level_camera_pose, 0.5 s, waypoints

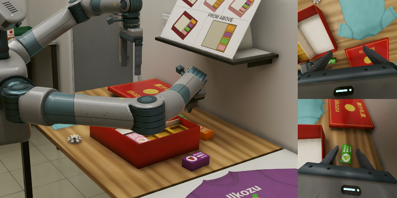R 134 653 1710, -14 73 67, 94 -12 32, 73. L -65 501 1797, 0 100 0, -43 0 90, 128. Base. Camera 714, 1 33 94, 100 -2 0
R533663677486573567594488532073 L484625699500600500457500590128 B500500500

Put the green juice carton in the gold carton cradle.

R534666678484574565594492532070
